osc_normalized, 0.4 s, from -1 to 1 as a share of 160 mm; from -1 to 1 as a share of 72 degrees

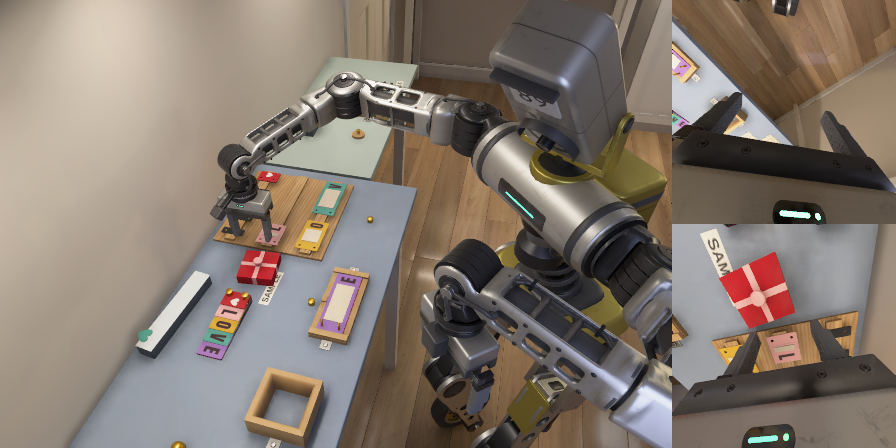R 500 -412 77, -1 0 -100, 76 -65 -1, 70. L 358 187 269, 0 0 -100, 0 100 0, 110. Base. Camera 641 518 952, -26 -68 -68, -92 40 -5

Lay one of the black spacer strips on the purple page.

[0.153, -0.472, -0.151, 0.000, 0.000, 0.000, -0.28, 0.000, 0.000, 0.000, 0.000, 0.000, 0.000, -1.00, 0.000, 0.000, 0.000]
